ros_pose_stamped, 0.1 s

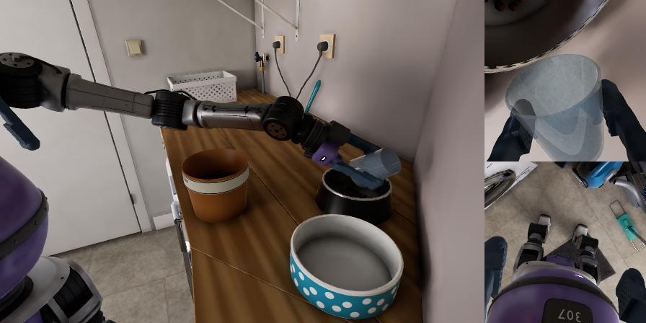R 371 64 276, 0 0 -100, 0 -100 0, 100. L 765 521 120, 86 21 -46, -2 92 38, 56. Camera 791 -15 398, -48 75 -46, 86 51 -6
right_pose: {position: {x: 0.3714, y: 0.0635, z: 0.2758}, orientation: {x: -1.000, y: 0.000, z: 0.000, w: 0.000}}
right_gripper: {position: 0.1000}
left_pose: {position: {x: 0.7654, y: 0.5213, z: 0.1203}, orientation: {x: 0.089, y: 0.850, z: 0.174, w: 0.489}}
left_gripper: {position: 0.0564}

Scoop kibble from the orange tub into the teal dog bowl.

right_pose: {position: {x: 0.3714, y: 0.0635, z: 0.2759}, orientation: {x: -1.000, y: 0.000, z: 0.000, w: 0.000}}
left_pose: {position: {x: 0.7655, y: 0.5214, z: 0.1201}, orientation: {x: 0.088, y: 0.850, z: 0.174, w: 0.488}}
left_gripper: {position: 0.0500}
